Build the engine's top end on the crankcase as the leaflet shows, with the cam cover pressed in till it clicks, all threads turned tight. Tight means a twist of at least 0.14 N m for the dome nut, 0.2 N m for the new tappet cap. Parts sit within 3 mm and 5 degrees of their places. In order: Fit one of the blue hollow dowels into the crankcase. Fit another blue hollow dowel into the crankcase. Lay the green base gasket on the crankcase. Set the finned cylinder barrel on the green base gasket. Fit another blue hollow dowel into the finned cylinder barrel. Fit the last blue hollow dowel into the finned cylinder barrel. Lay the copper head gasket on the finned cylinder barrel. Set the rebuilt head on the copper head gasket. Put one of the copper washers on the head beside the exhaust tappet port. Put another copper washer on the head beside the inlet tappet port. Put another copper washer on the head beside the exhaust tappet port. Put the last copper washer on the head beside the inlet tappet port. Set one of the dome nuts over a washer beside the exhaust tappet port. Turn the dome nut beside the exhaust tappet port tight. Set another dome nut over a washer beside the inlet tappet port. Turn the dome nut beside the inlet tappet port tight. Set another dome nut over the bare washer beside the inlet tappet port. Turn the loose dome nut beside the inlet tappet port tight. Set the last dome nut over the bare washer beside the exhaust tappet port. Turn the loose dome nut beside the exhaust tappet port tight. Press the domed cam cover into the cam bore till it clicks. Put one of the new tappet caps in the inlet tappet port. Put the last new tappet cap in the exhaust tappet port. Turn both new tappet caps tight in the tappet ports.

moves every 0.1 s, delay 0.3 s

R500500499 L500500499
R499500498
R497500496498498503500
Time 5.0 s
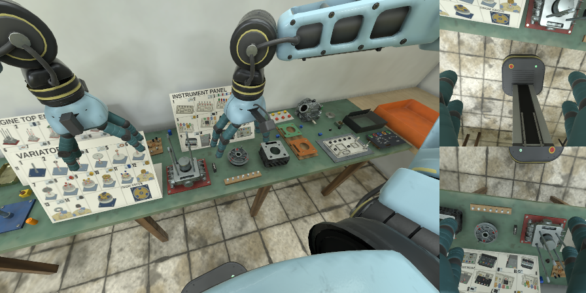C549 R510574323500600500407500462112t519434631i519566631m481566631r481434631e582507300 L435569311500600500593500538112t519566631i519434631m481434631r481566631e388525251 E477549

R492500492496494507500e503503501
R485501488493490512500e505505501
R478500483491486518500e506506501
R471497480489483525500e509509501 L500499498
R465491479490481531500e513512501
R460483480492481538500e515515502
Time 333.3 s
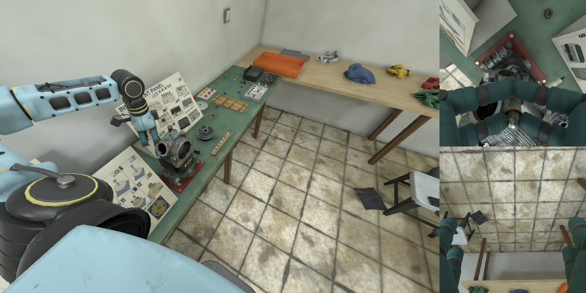C549 R617581266518594529415500553112t519434631i519566631m481566631r481434631e611547176 L434610358500600499466500594000t519506609i519493609m481488609r481514609e388542298 E531549

hold
L499500500500504500500
L499500501500509500500
L498500502500514500500
L498500502500516499500
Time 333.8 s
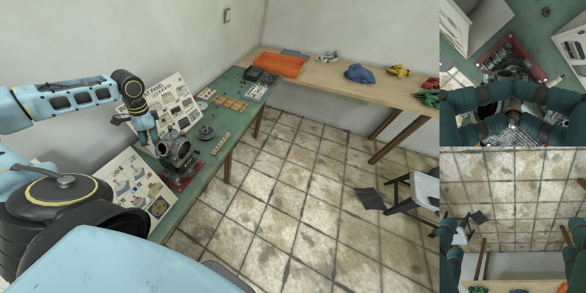C549 R617581266518594529415500553112t519434631i519566631m481566631r481434631e611547176 L434610358500600500469500595000t519506609i519493609m481488609r481514609e388542298 E531549

L498500502501515499500
L498500502501513500500
L498500501500509500500
L499500501500504500500
hold
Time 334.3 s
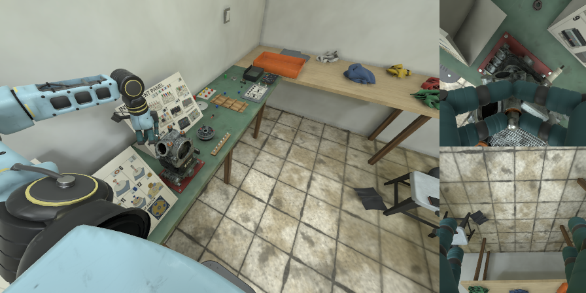C549 R617581266518594529415500553112t519434631i519566631m481566631r481434631e611547176 L434610359500600500489500599000t519506609i519493609m481488609r481514609e388543299 E531549

hold
hold
L499500501500504500500
L499500501500508500500
L499500502500512500500m500504498
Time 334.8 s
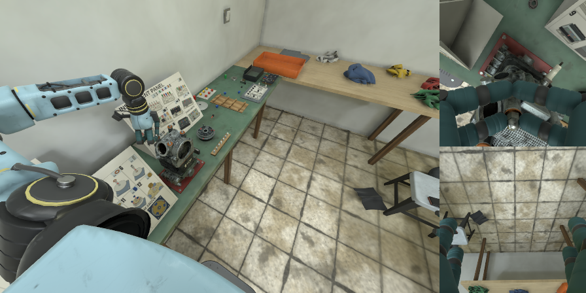C549 R617581266518594529415500553112t519434631i519566631m481566631r481434631e611547176 L434610359500600500495500600000t519506609i519493609m481488610r481514609e388543299 E531549

L499500503500513500500
L499500503500513500500
L500500502500511500500
L500500502500508500500
hold
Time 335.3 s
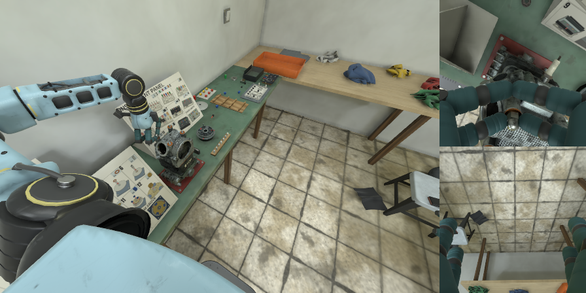C549 R617581266518594529415500553112t519434631i519566631m481566631r481434631e611547176 L434610360500600500509500600000t519506609i519493609m481488610r481514609e388543300 E531549

hold
Lr500497498
L499500500
L499500500500500499500
L499500501500504499500
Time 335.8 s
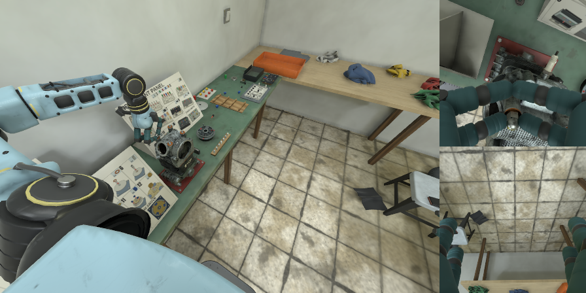C549 R617581266518594529415500553112t519434631i519566631m481566631r481434631e611547176 L434610361500600500518500598000t519506609i519493609m481487610r481513609e389544300 E531549

L500500502500510500500
L500500503500514500500
L500500503500514500500
L500500502500509500500
hold
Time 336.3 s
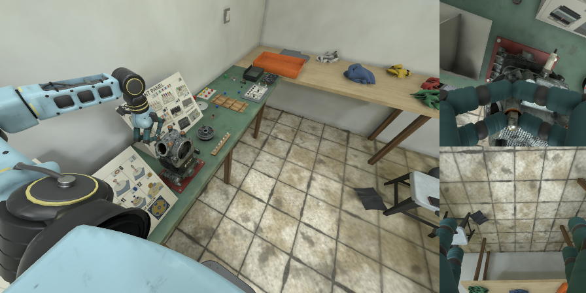C549 R617581266518594529415500553112t519434631i519566631m481566631r481434631e611547176 L434610361500600500525500597000t519506609i519493609m481487610r481513609e389544300 E531549

hold
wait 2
Lt500502500i500499500m500503498r500499499
Lt500507500i500494500m500499498r500502499
Lt500510500i500491500m500496499r500504500
Lt500509500i500491500
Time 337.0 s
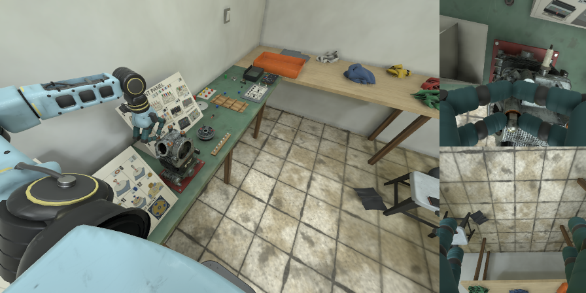C549 R617581266518594529415500553112t519434631i519566631m481566631r481434631e611547176 L434610362500600500536500593000t519506609i519493609m481487610r481513609e389544301 E531549

Lm500497499
hold
L500499498
L500499498500498500500
L500499497500487500500m500501500
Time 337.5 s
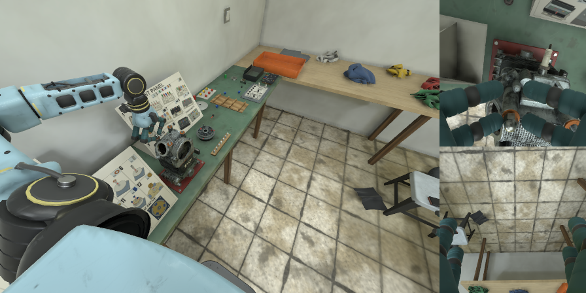C549 R617581266518594529415500553112t519434631i519566631m481566631r481434631e611547175 L434610362500600500535500594017t519517609i519484609m481483609r481517609e389544301 E531549

L500499495500475500500
L500500493500466500500
L501500493500465500500
L500499495500476500500
L500499497500488500500
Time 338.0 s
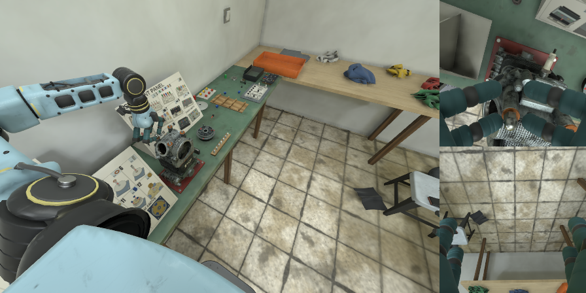C549 R617581266518594529415500553112t519434631i519566631m481566631r481434631e611547175 L434610361500600500517500599018t519517609i519483609m481483609r481517609e389544300 E531549

hold
hold
hold
Lt500495500i500505500m500505500r500495500
hold
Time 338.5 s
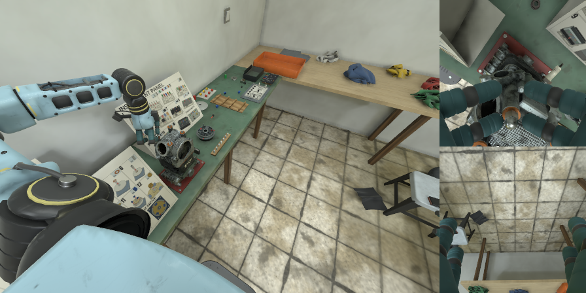C549 R617581266518594529415500553112t519434631i519566631m481566631r481434631e611547175 L434610359500600500489500599018t519517609i519483609m481483609r481517609e388543299 E531549

Lt500495500r500495500
Lt500495500i500505500m500499500r500495500
Lt500495500i500505500m500499500r500500501
Lt500495500i500505500r500501500
Lt500495500i500505500
Lt500496500i500505500
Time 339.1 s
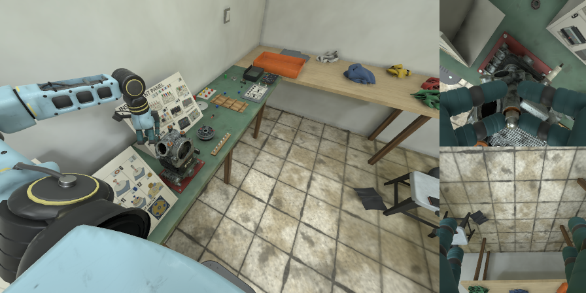C549 R617581266518594529415500553112t519434631i519566631m481566631r481434631e611547176 L434610359500600500490500599006t519511609i519489609m481486609r481512610e388543299 E531549

L500499499501501500500t500499499i500502499m500504498r500495498
L500500500501506500500t500498497i500504496m500507496r500492496
L499500501500512500500t500499498i500502498m500504498r500495498
L499499501500518500500
L499499502500521500500t500499500
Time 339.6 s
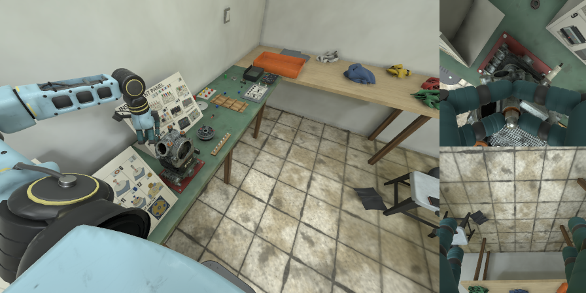C549 R617581266518594529415500553112t519434631i519566631m481566631r481434631e611547176 L434610359500600500490500600000t519506609i519493609m481486609r481512609e388543299 E531549

L499499502500523500500
L500500502500523500500
L500500502500521500500
L500500501501518500500
L500499500501512500500
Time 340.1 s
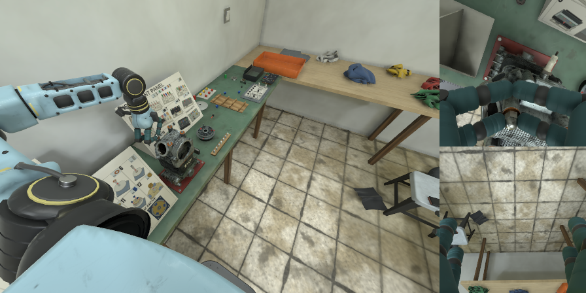C549 R617581266518594529415500553112t519434631i519566631m481566631r481434631e611547175 L434610361500600500523500597000t519506609i519493609m481486609r481512609e389543300 E531549

Lt500499499i500501499
L499499499500502500500
hold
L500500498
hold
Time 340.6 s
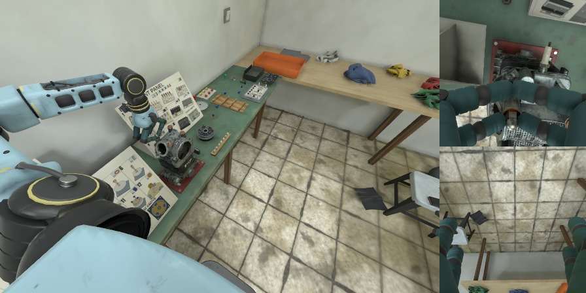C549 R617581266518594529415500553112t519434631i519566631m481566631r481434631e611547175 L434610361500600500539500592000t519506609i519493609m481486609r481512610e389544300 E531549

hold
Lt500501500i500500499r500496498
Lt500505500i500496500m500500499r500500499
Lt500510500i500491500m500497499r500504499
Lt500511500i500490500m500496500r500505499
Lm500496500r500505499
hold
Lm500499500
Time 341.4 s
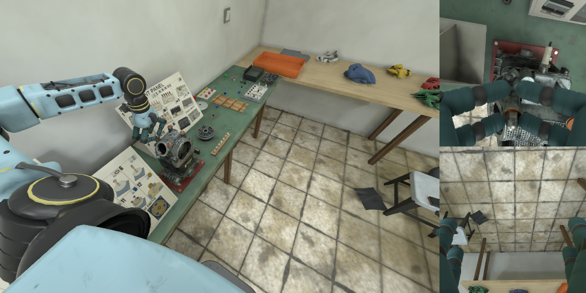C549 R617581266518594529415500553112t519434631i519566631m481566631r481434631e611547175 L434610361500600500539500592008t519512609i519488609m481485609r481515609e389544300 E531549

hold
L500498499r500500501
L499496499r500499500
L499491499500498500500
L499486500500494500500
L499482500500487500500
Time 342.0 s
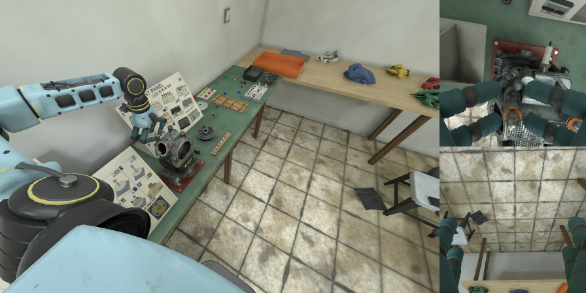C549 R617581266518594529415500553112t519434631i519566631m481566631r481434631e611547175 L434610361500600500539500592020t519518609i519482609m481482609r481519609e389544301 E531549

L500480499500480500500e499503499
L500481499500478500500
L500485499500482500500
L500490499500488500500
hold
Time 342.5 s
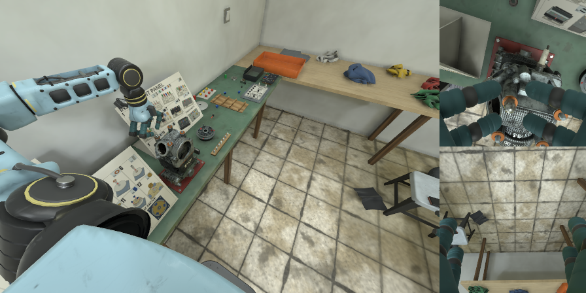C549 R617581266518594529415500553112t519434631i519566631m481566631r481434631e611547175 L434603361500600500523500597020t519518609i519482609m481482609r481518609e389543300 E531549

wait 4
L499500499
hold
hold
L496499500500498500500
L491499502500497500500
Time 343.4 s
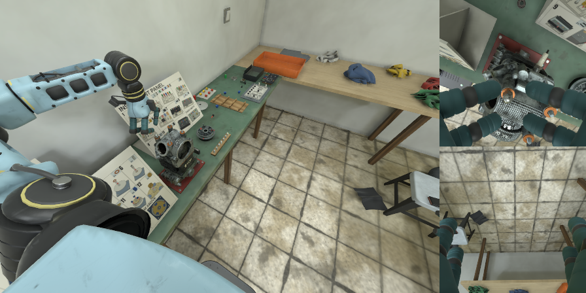C549 R617581266518594529415500553112t519434631i519566631m481566631r481434631e611547176 L434600361500600500509500600020t519518609i519482609m481482609r481518609e388544300 E531549

L484502505500495500500
L477506508499493499500
L469513511499489499500
L462520512499486500500
L457530510500484500500
L455538506500483501500
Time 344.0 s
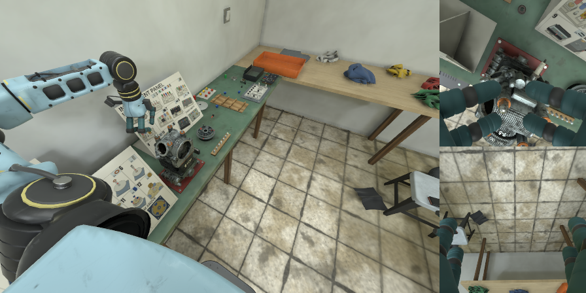C549 R617581266518594529415500553112t519434631i519566631m481566631r481434631e611547176 L428601364501600499502501600020t519518609i519482609m481482609r481518609e388543299 E531549

L455545499501483501500
L458549491501483501500
L461553483501484501500
L463554477501485501500
L466556473501487501500
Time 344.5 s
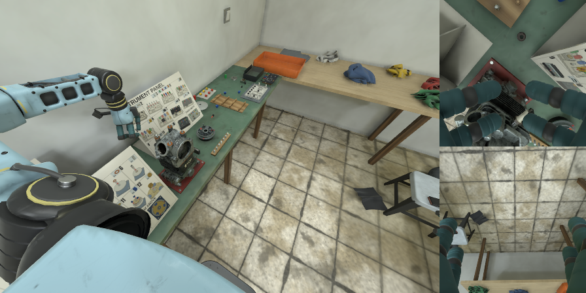C549 R617581266518594529415500553112t519434631i519566631m481566631r481434631e611547175 L409617367501600498477502597020t519518609i519482609m481482609r481518609e387542297 E531549

L468556471502487501500
L471555471501488501500
L474552474501489501500
L479545478501490500500
L483537482501492500500
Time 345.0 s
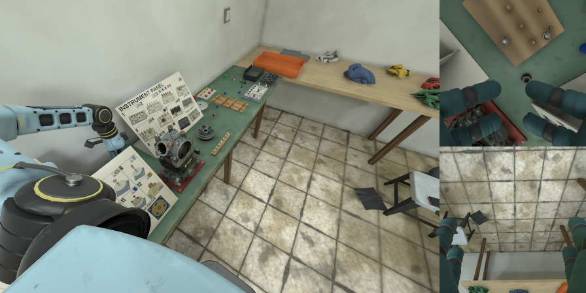C549 R617581266518594529415500553112t519434631i519566631m481566631r481434631e611547176 L394642357501600499456501590020t519518609i519482609m481482609r481518609e387542297 E531549

L487527487501494501500
L492518491500496501500
L495509494
hold
hold
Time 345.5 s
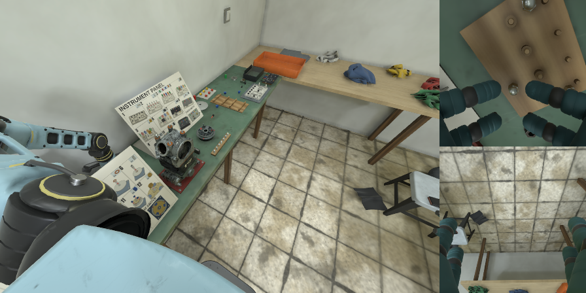C549 R617581266518594529415500553112t519434631i519566631m481566631r481434631e611547176 L386660350501600500445501584020t519518609i519482609m481482609r481518609e388547299 E531549

hold
hold
hold
L501499499
hold
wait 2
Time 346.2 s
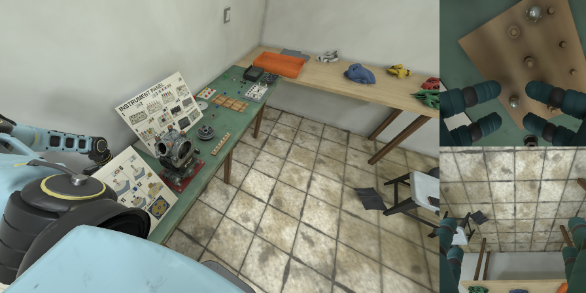C549 R617581266518594529415500553112t519434631i519566631m481566631r481434631e611547176 L385662348500600500444500583020t519518609i519482609m481482609r481518609e388548300 E531549

L500505500501497500500
L500511501501495500500
L500517501501495500500
L500519500500496500500
L500517499
L500512499
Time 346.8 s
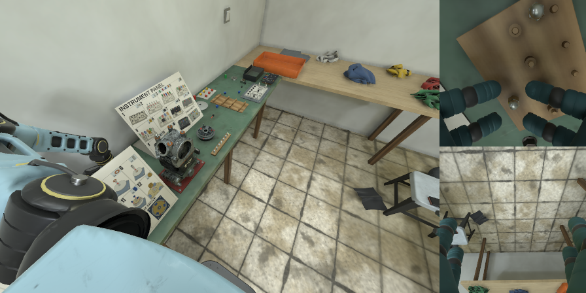C549 R617581266518594529415500553112t519434631i519566631m481566631r481434631e611547176 L385664349500600500441500581020t519518609i519482609m481482609r481518609e389549301 E531549

hold
hold
Lt500500501i500500501
Lm500500501r500501501
hold
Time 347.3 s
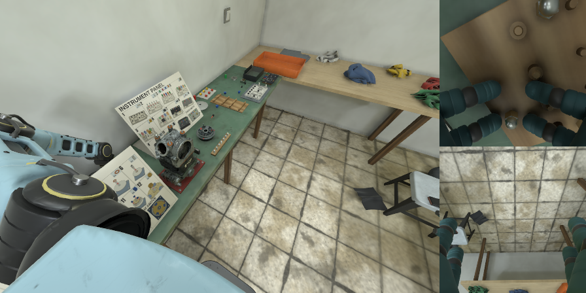C549 R617581266518594529415500553112t519434631i519566631m481566631r481434631e611547176 L385670349500600500439500579020t519518608i519482608m481482609r481518609e391553304 E531549

Lt500495501i500505501m500505501r500496501
Li500505500
Lt500495500i500505500m500505500r500495500
Lt500495500i500505500m500505500r500495500
Lt500495500i500505500m500505500r500495500
Lt500495500i500505500m500499500r500501500
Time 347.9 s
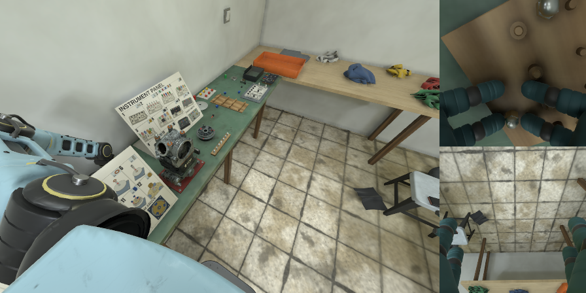C549 R617581266518594529415500553112t519434631i519566631m481566631r481434631e611547176 L385670349500600500439500579012t519514609i519486609m481486609r481515609e390553304 E531549

Lt500495500i500505500m500499500r500501500
Lt500495500i500505500
Lt500500499i500501499m500502499r500498499
L500499499t500500499i500502498m500505498r500495498
L500496499t500500498i500502497
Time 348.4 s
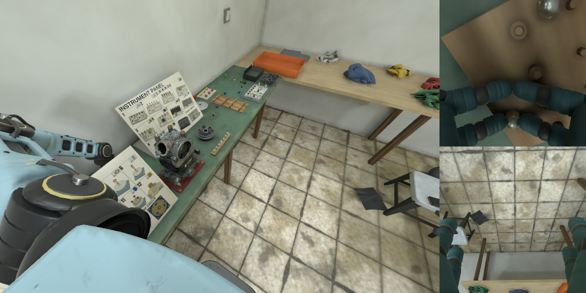C549 R617581266518594529415500553112t519434631i519566631m481566631r481434631e611547176 L385670349500600500439500579000t519507609i519492609m481487609r481514609e390553304 E531549

L500489500500498500500t500498499i500503498m500505498r500495498
L502482501500496500500
L505472502500491500500
L508464504500485499500
L511456507499477499500t500499499m500505497
